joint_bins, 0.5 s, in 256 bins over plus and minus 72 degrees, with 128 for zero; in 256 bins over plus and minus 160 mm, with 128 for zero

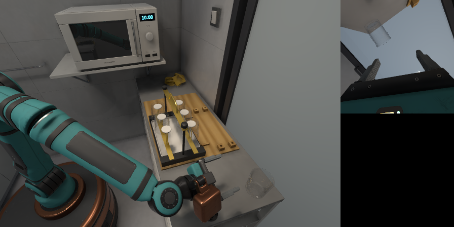R joints 52 15 104 106 46 -101, 714 -573 936, 98 -12 -17, 17 92 34, 99. Base. Camera 421 -724 1420, 39 67 -63, 85 -52 -3

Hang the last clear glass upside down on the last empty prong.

125 139 120 136 122 96 229 128 128 128
